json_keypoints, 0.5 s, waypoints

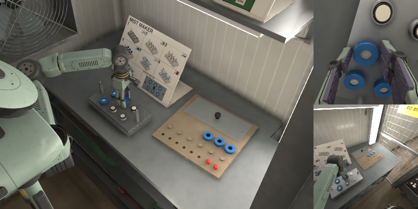R 650 123 64, 0 0 -100, -94 -35 0, 50. Camera 33 -721 1074, 49 50 -71, 71 -70 0
{"arm": {"points": [650.2, 122.6, 183.8, 682.6, 134.6, 63.7, 617.3, 110.5, 63.9]}}

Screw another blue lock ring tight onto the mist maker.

{"arm": {"points": [650.2, 122.9, 184.1, 653.5, 157.4, 64.0, 646.7, 88.1, 64.2]}}
